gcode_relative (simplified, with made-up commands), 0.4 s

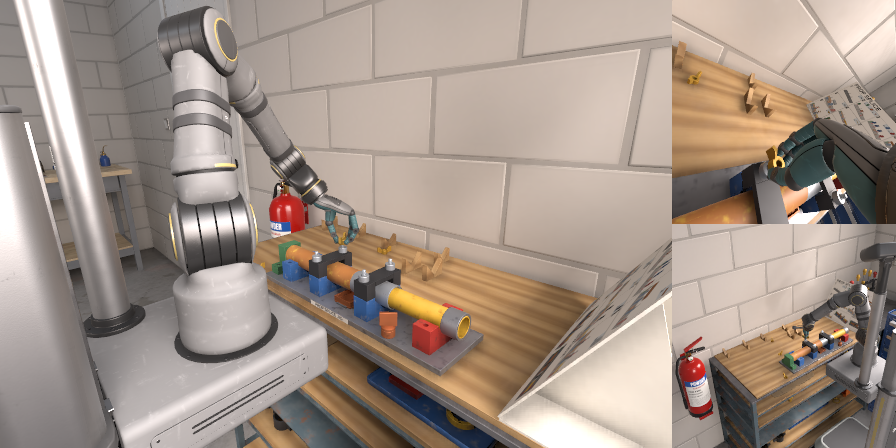R 410 122 139, 6 0 -100, 65 -76 3, 11, tips 12 27 105, 18 51 106, 3 49 105. Base. Camera -129 -468 411, 63 72 -28, 74 -67 -4

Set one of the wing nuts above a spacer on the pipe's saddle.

G91 G1 X-0.2 Y0.4 Z-3.7 A-0.1 B0.0 C-7.6 S0.0
M100 (thumb) 1.7 -0.3 0.2
